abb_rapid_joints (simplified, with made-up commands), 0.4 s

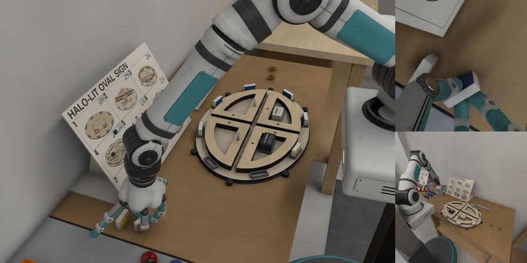R joints -28 49 92 -12 35 -116, 601 257 30, 13 -7 -99, -89 44 -14, 11, tips 0 -11 146, 112 -36 129, 9 12 147, -8 12 147, -112 -36 129. Torso joints 763. Base. Camera 292 849 786, 22 -77 -60, -96 -27 -1
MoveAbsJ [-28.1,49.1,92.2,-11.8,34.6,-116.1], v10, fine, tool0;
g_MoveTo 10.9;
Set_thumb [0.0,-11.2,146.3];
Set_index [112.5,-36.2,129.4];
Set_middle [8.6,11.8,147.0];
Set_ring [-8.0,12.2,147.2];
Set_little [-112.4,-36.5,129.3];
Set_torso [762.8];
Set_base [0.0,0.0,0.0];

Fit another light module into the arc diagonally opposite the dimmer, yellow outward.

MoveAbsJ [-27.6,45.0,94.4,-10.9,36.4,-111.8], v80, fine, tool0;
g_MoveTo 0.0;
Set_thumb [0.0,-1.2,140.3];
Set_middle [4.7,4.2,142.4];
Set_ring [-3.8,4.2,142.5];
Set_little [-112.4,-36.5,129.2];
Set_base [0.1,-0.2,0.0];
